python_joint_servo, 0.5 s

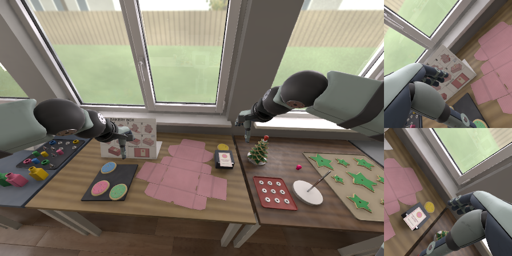R joints 152 40 54 104 67 -13 -30, 514 -226 452, 0 0 -100, 100 0 0, 81, tips 13 -10 103, 18 89 104, 3 90 105, -11 90 102. L joints 151 39 49 112 60 -8 -22, 507 217 408, 0 0 -100, -100 0 0, 81, tips 13 10 103, 18 -89 104, 3 -89 105, -11 -90 102. Torso joints 758. Base. Head -4 37. Camera 141 -2 765, 79 -6 -61, -7 -100 0
right.servo_j([2.650, 0.706, 0.937, 1.818, 1.162, -0.234, -0.516])
right.gripper.move(0.081)
right.move_thumb(0.013, -0.010, 0.103)
right.move_index(0.018, 0.089, 0.104)
right.move_middle(0.003, 0.090, 0.105)
right.move_ring(-0.011, 0.090, 0.102)
left.servo_j([2.641, 0.689, 0.852, 1.956, 1.050, -0.144, -0.384])
left.gripper.move(0.081)
left.move_thumb(0.013, 0.010, 0.103)
left.move_index(0.018, -0.089, 0.104)
left.move_middle(0.003, -0.089, 0.105)
left.move_ring(-0.011, -0.090, 0.102)
torso.move(0.758)
base.move(0.000, 0.000, 0.000)
head.move(-0.072, 0.649)

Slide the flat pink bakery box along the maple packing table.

right.servo_j([2.657, 0.716, 0.937, 1.825, 1.165, -0.234, -0.518])
left.servo_j([2.647, 0.686, 0.856, 1.964, 1.054, -0.144, -0.375])
base.move(0.029, 0.070, -0.125)
